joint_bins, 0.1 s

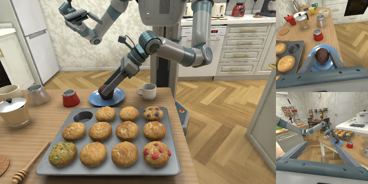R joints 0 43 28 126 -68 81 -25, 448 -295 247, 34 89 -29, 88 -41 -24, 128. L joints 42 10 -34 86 -128 73 -25, 731 -41 53, 33 -64 -69, -89 -46 0, 63. Torso joints 745. Base. Camera 1227 325 383, -79 -35 -51, -39 92 -3

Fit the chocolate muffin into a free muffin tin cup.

128 128 128 128 128 128 128 255 128 128 128 128 128 128 128 122 128 128 128 128
